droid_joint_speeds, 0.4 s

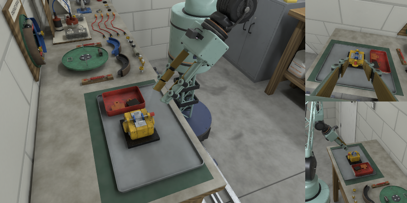R joints 22 39 137 -108 38 -7, 524 -409 184, 2 -64 -77, -100 -2 0, 60. Torso joints 252. Base. Camera 1028 -633 637, -69 25 -68, 34 94 1

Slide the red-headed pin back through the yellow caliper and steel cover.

[-0.05, -0.11, 0.02, 0.17, -0.02, -0.15, 0.66, 0.000, 0.000, 0.000, 0.000]
